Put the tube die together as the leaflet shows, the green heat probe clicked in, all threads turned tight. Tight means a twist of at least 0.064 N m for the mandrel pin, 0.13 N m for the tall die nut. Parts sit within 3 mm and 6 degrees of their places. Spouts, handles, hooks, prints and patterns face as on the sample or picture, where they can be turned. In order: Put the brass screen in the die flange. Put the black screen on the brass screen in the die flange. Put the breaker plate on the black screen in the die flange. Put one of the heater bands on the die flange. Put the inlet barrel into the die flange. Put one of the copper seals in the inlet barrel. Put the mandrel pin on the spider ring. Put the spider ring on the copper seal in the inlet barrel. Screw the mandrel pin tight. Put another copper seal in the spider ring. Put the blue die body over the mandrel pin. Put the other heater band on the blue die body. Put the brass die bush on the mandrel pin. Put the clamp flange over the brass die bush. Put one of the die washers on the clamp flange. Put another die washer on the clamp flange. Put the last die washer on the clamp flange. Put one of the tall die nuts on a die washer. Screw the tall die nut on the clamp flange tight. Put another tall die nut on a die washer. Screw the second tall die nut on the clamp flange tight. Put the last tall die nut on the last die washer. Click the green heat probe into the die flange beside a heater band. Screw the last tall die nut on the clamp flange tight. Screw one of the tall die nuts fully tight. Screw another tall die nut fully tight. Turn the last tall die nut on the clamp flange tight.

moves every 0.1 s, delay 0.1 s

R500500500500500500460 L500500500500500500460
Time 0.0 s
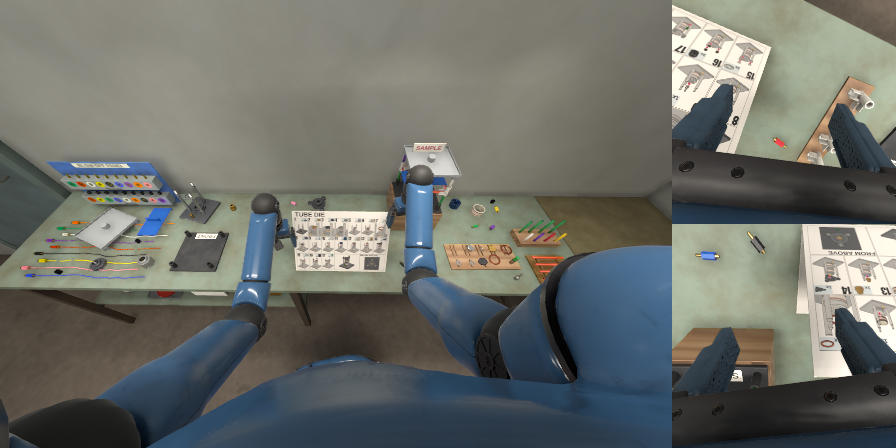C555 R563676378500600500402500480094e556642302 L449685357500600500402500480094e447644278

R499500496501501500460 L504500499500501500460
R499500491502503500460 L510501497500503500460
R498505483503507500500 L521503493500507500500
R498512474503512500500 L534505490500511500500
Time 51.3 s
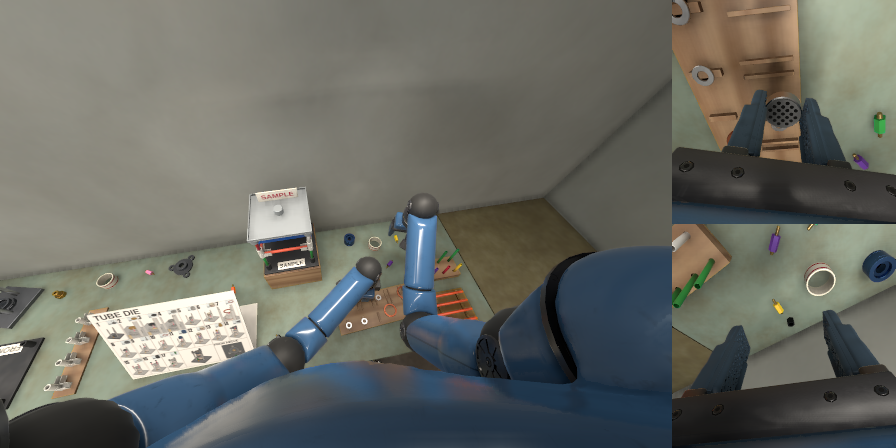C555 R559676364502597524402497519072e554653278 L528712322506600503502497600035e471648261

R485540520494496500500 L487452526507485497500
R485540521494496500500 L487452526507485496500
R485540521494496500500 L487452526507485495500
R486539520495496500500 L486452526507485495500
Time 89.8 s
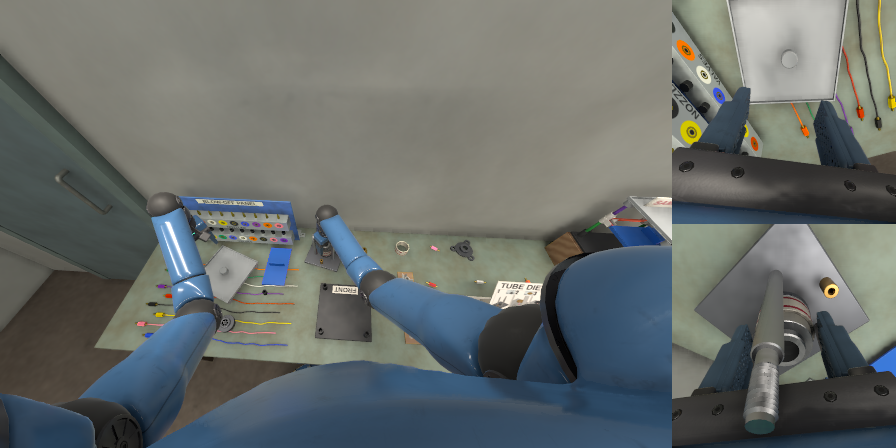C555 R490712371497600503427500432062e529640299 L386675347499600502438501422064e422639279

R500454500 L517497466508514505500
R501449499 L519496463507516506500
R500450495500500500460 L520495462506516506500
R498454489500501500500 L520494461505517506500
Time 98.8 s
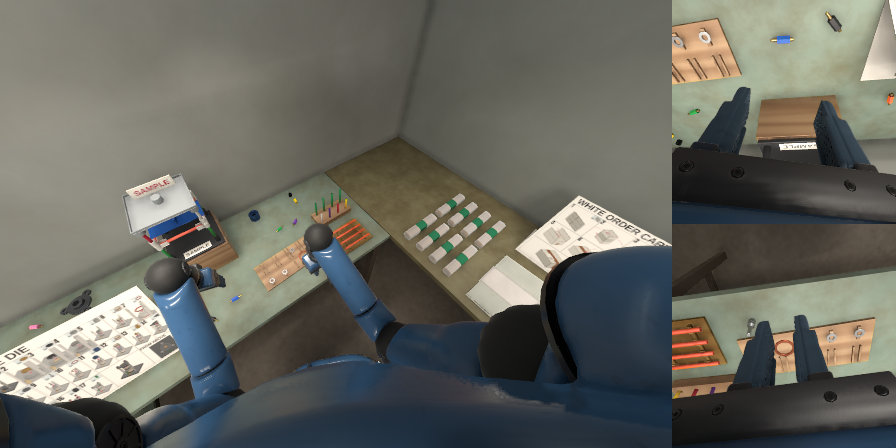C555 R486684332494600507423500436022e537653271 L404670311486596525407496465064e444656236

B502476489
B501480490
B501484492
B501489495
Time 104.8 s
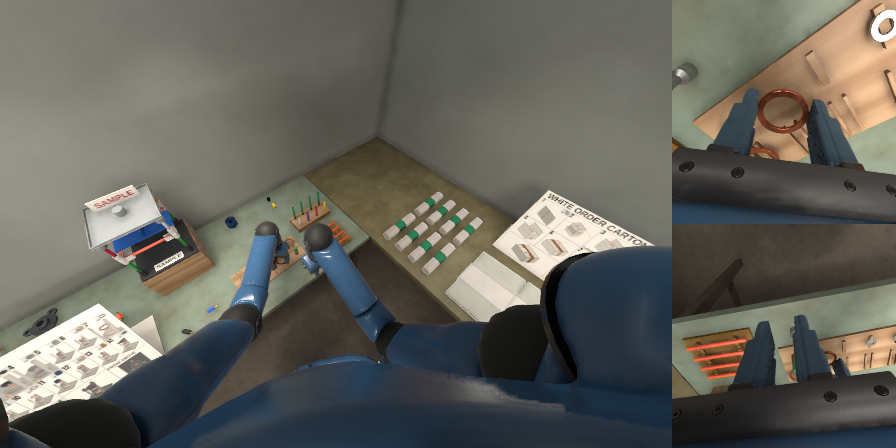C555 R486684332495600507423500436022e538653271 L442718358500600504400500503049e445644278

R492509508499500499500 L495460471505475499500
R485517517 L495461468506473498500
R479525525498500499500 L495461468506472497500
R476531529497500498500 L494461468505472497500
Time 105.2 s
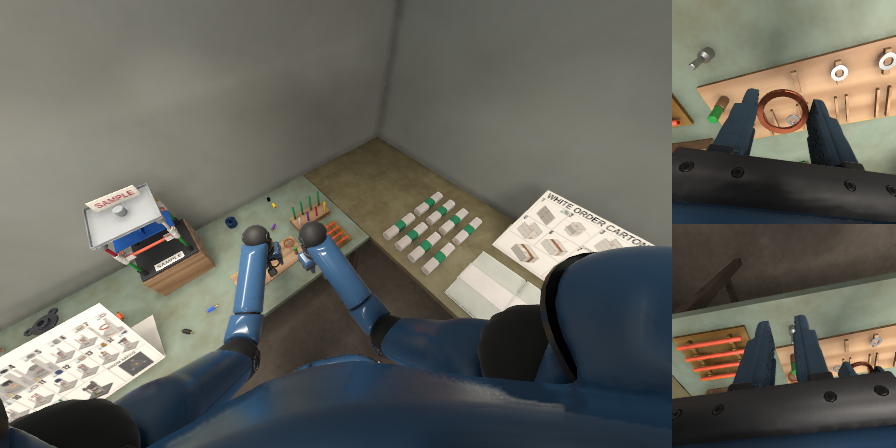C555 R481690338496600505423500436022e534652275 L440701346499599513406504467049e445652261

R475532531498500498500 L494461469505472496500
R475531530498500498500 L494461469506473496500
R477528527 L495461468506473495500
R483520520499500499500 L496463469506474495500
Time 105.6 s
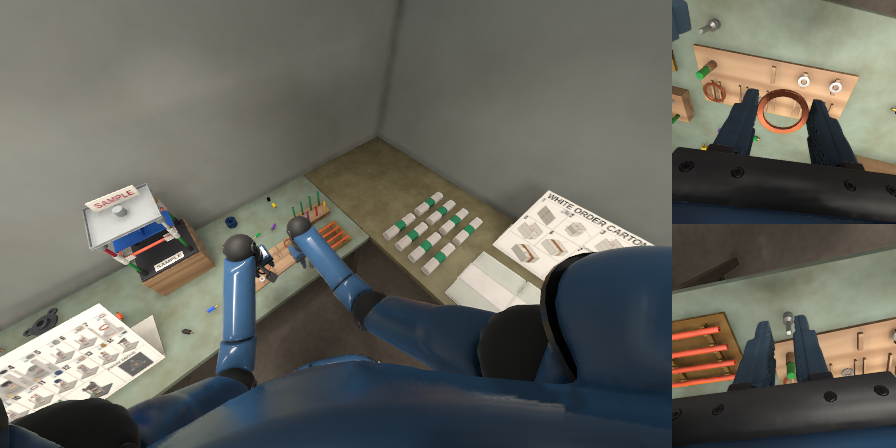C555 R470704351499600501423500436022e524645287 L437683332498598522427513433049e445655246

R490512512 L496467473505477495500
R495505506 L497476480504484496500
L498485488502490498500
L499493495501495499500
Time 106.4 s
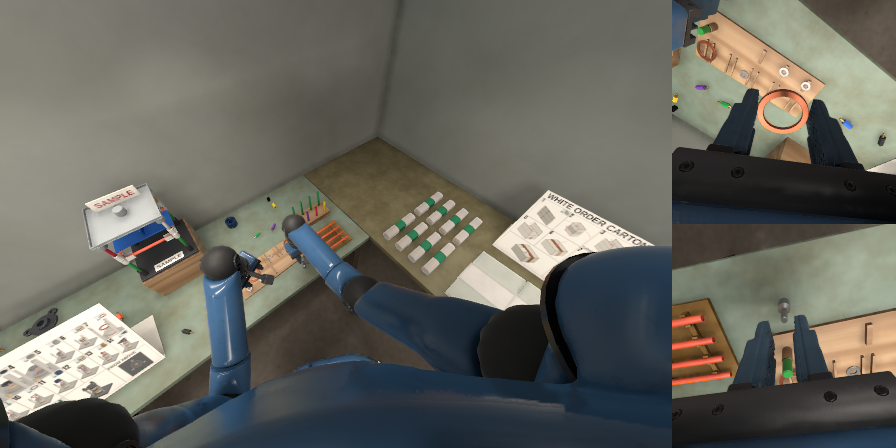C555 R466709356500600500423500436022e517638295 L436670321497596528454524415049e446656237

R499514501
R499518501
R499520501
R500519500
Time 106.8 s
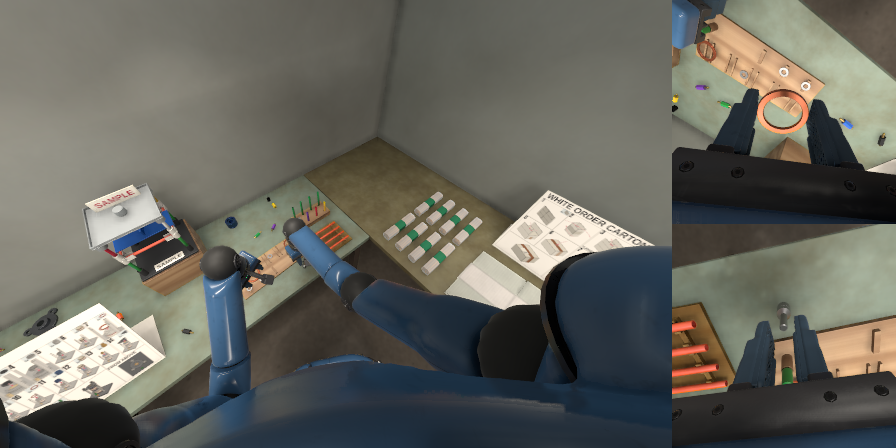C555 R466715356500600500423500436022e516637297 L436670321497596529453524415049e446656237

R500515500
R500507500
hold
hold
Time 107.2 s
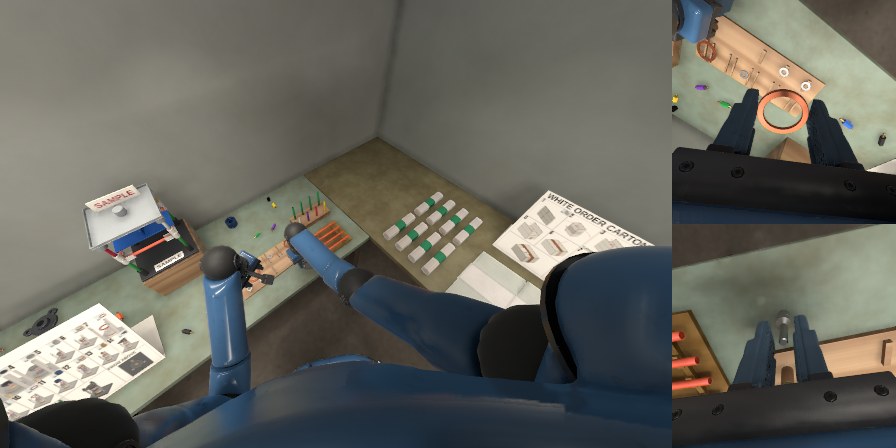C555 R466720356500600500423500436022e515635298 L436670321497596528453524415049e446656237

R500500500500500500478
hold
hold
hold
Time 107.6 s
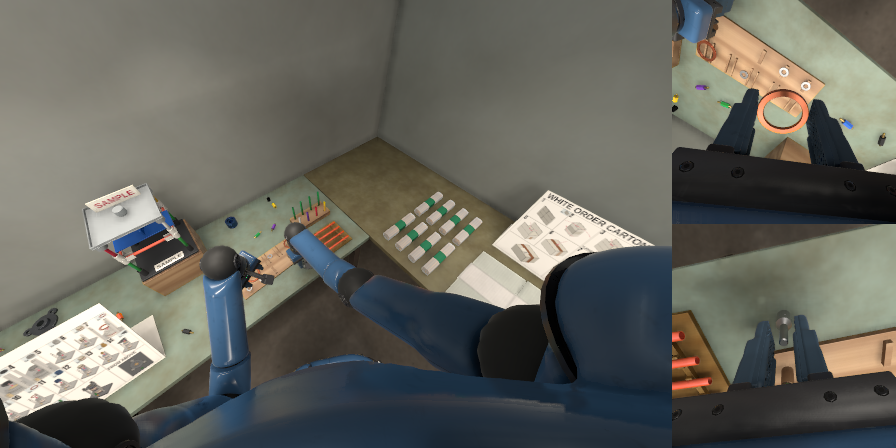C555 R466720356500600500423500436017e514635299 L436670321497596528453524415049e446656237

hold
hold
hold
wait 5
R501493499
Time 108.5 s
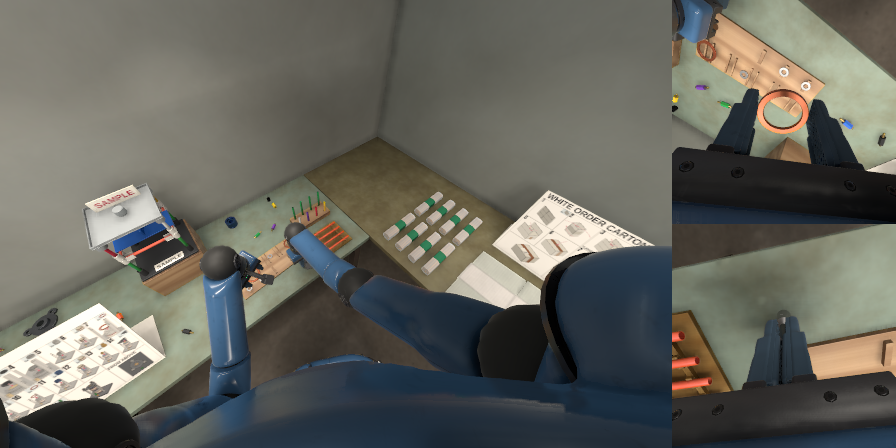C555 R466720356500600500423500436006e514635298 L436670321497596528453524415049e446656237

R502485499500499500500
R507475497500494500500
R515466493501488501500
R526466487502481501500
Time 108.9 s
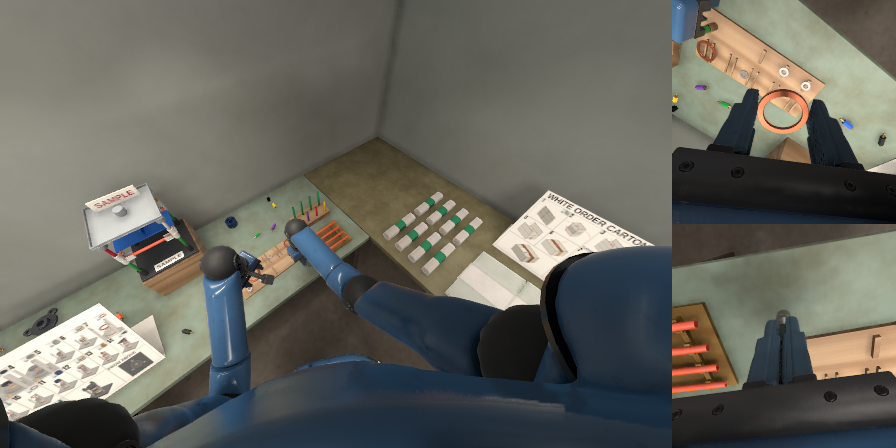C555 R468712355500600500427500431006e518638295 L436670321497596528453524415049e446656237

R536470483502476500500
R542475481502474499500
R545479479502475499500
R546482479502477499500
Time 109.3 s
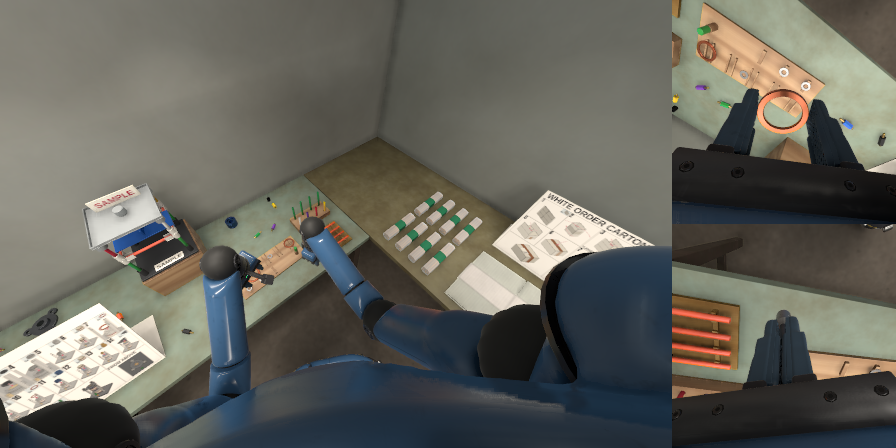C555 R484699348498600504456503410006e530649283 L436670321497596528453524415049e446656237

R545483479502477499500
R545484479502477499500
R546484479502478499500
R543485480502480498500
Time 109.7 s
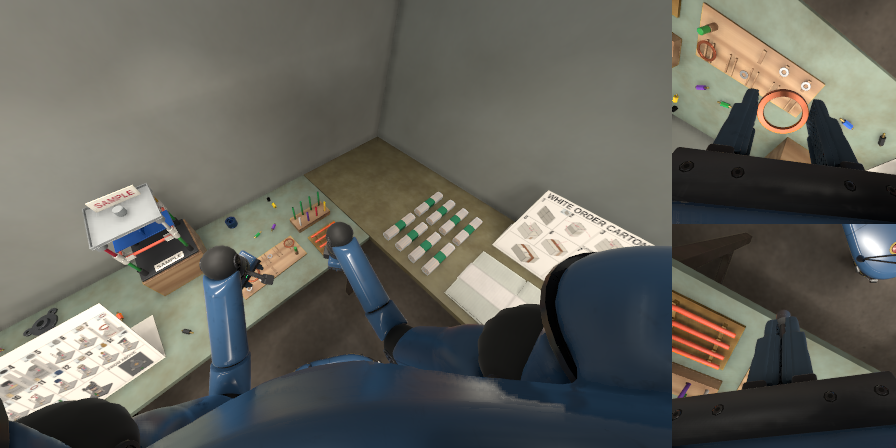C555 R504692339497600507489506401006e543654270 L436670321497596528453524415049e446656237

R538486482502482498500
R528490486501487499500
R518494492500492499500
R508498497
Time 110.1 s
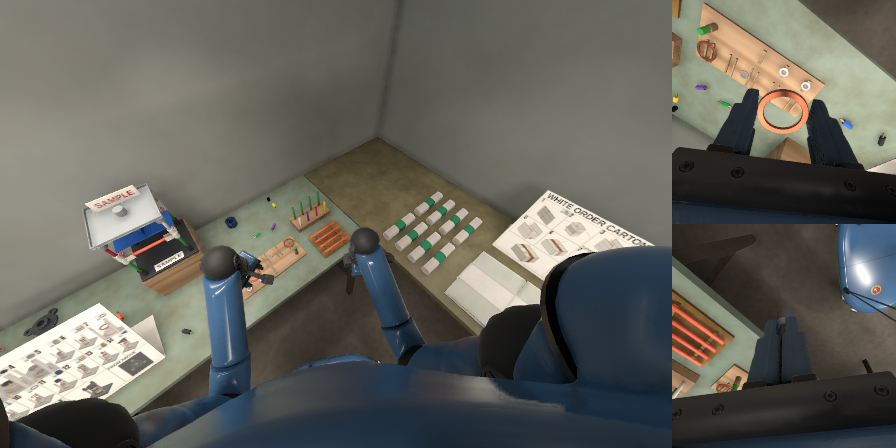C555 R518687332496600508512509401006e550656259 L436670321497596529453524415049e446656237

hold
R500500500
hold
hold
B500501501
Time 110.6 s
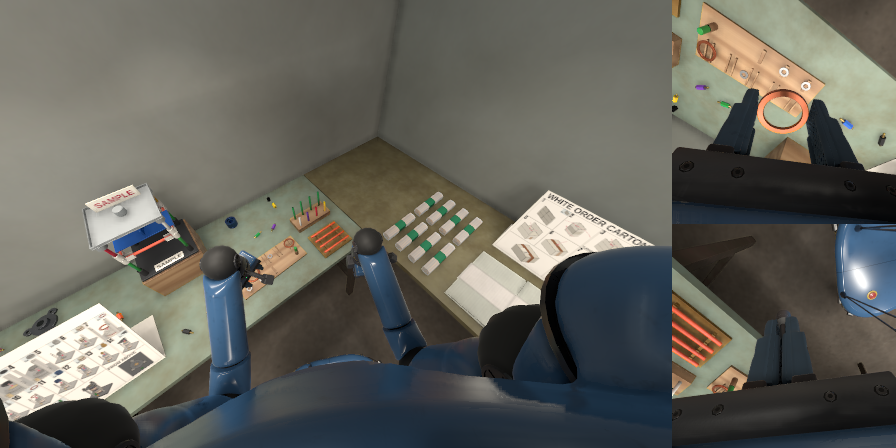C555 R520686332497600508513508401006e550656258 L436670321497596528453524415049e446656237

B500504502
B499508503
B498511504
B498514506
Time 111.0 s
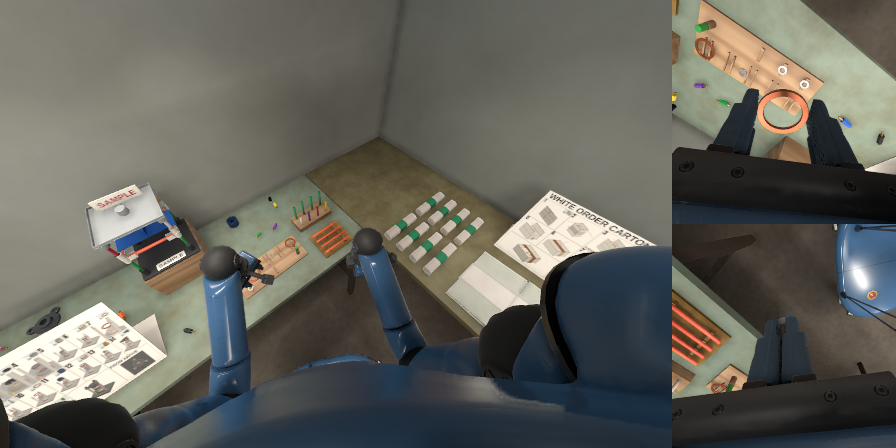C555 R519686332496600508513508401006e549656258 L435670321496596528453524415049e445656237

B498517507
B498519508
B498522509
B497525511
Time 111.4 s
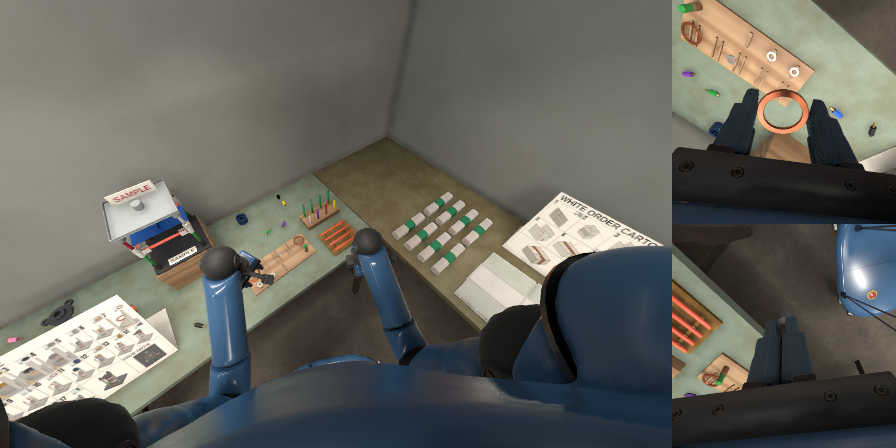C555 R520686332497600508513508401006e550656258 L436670321497596529453524415049e446656237

B497528512
B496530513
B496533514
B495535515
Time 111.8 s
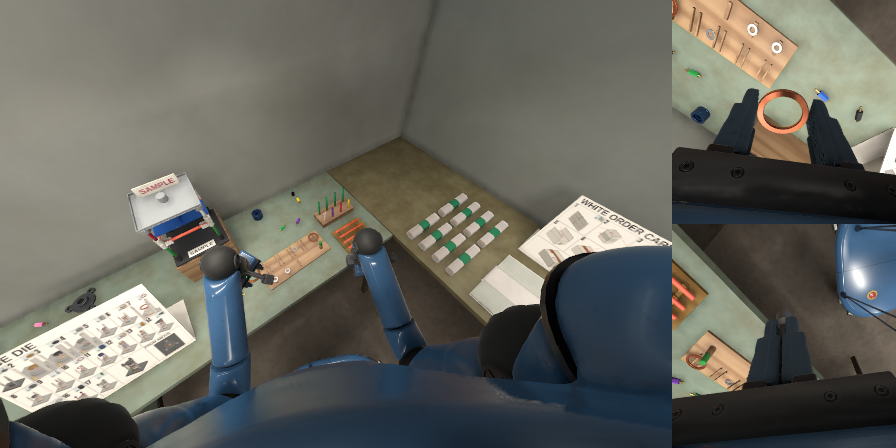C555 R519686332497600508513508401006e550656258 L436670321497596528453524415049e446656237

B495538516
B495540517
B495542517
B495544518
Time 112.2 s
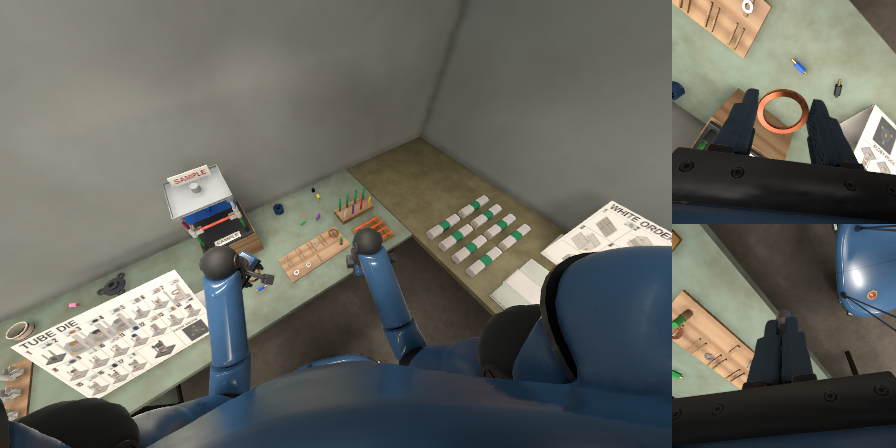C555 R519686332497600508513508401006e550656258 L436670321497596528453524415049e445656237

B494547520
B494549521
B494550521
B493551522
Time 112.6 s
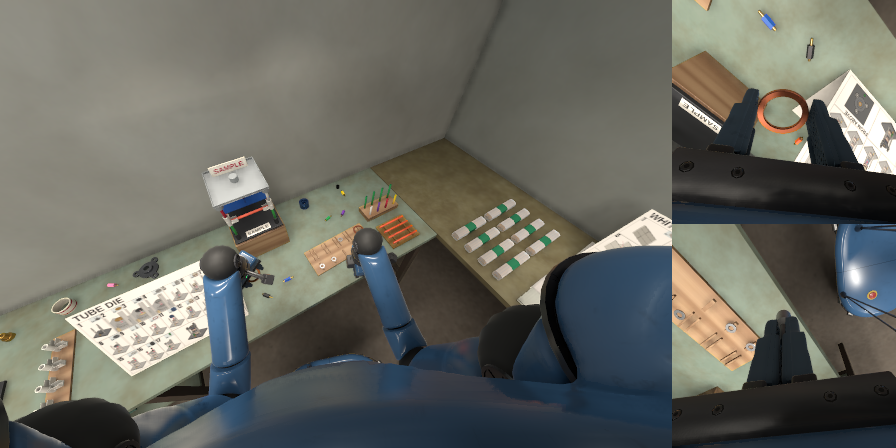C555 R519686332497600508513508401006e550656258 L436670321497596528453524415049e446656237

B493552522
B493554523
B493556523
B492557524
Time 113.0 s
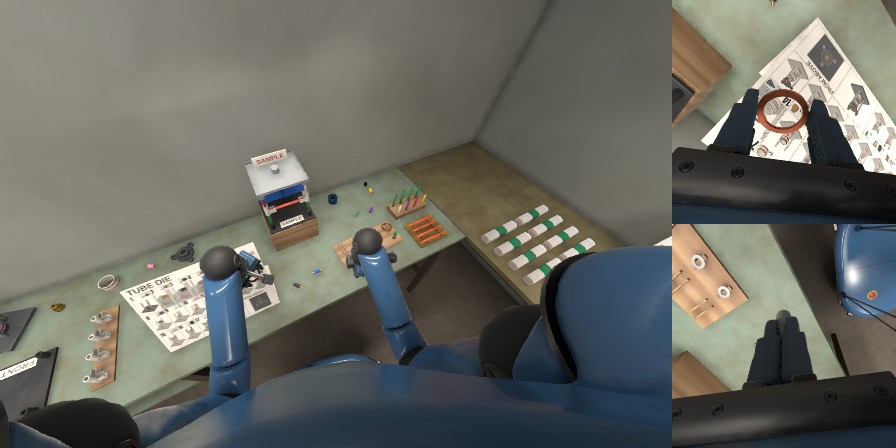C555 R519686332497600508513508401006e550656258 L436670321497596528453524415049e446656237

B492557524
B493557525
B493558525
B492559525
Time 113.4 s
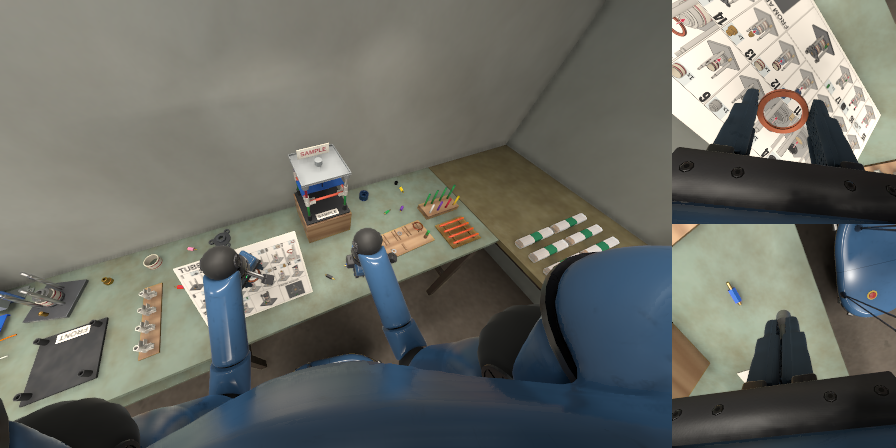C555 R520686332497600508513508401006e551656258 L436670321497596528454524415049e446656237

B492559525
B492559525
B492559525
B492559525
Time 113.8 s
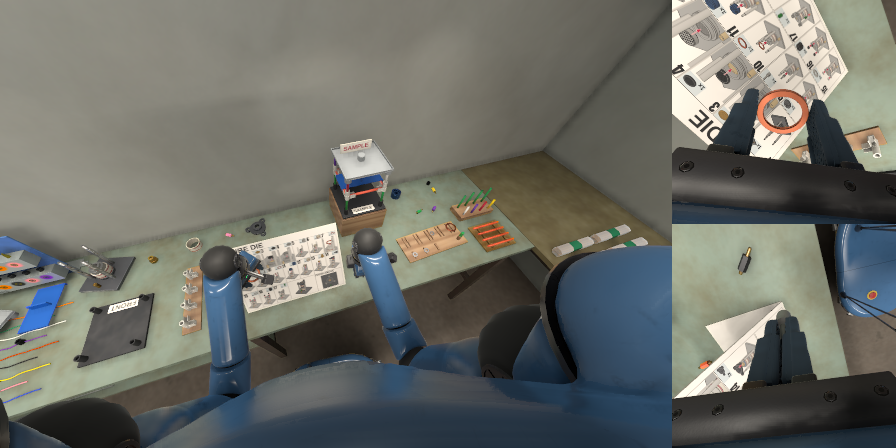C555 R520686332497600508513508401006e550656258 L436670321497596528453524415049e446656237

B493559525
B493558524
B492557524
B492556524
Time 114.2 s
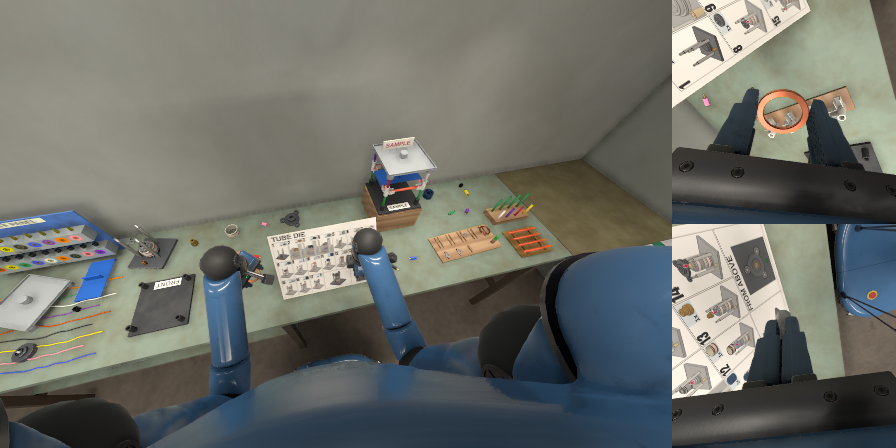C555 R520686332497600508513508401006e550656258 L436670321497596528453524415049e446656237

B493555524
B493554523
B493553522
B493552522
